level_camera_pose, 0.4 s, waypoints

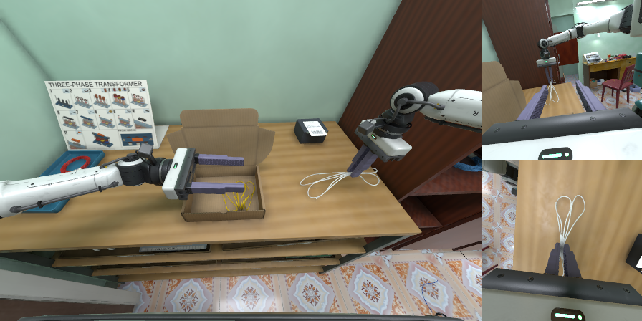R 386 426 346, 0 100 0, -12 0 99, 10. L -4 318 250, 100 4 0, 0 0 -100, 72. Base. Head 0 47. Camera 531, 0 73 68, 100 0 0
R596607336500600500488500599010 L499579313600504500500500400072 B500500500 E500500

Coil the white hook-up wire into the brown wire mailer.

R579595326501600499449501586005 L516579313600505500500500400072 E500499
